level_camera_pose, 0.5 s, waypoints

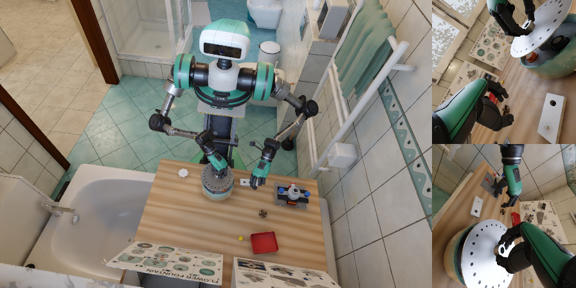R 42 1073 597, -14 96 -25, 89 1 -45, 18, tips 15 29 124, 24 62 125, 7 60 125, -10 44 56, -22 42 51. L 245 1117 568, 8 94 -33, 63 21 75, 36, tips 15 -21 125, 24 -72 126, 6 -72 126, -10 -40 66, -21 -39 60. Base. Camera 1220, 3 81 59, 100 -3 0
R510768399486596475589501455018t500500500i500500500m500500500r500500500l500500500 L561779392508594467563521575036t500500500i500500500m500500500r500500500l500500500 B500500500

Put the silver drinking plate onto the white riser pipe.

R511770399486596475589501455003t501517495i498491497m499492496 L561779392508594467563520575037l501500500
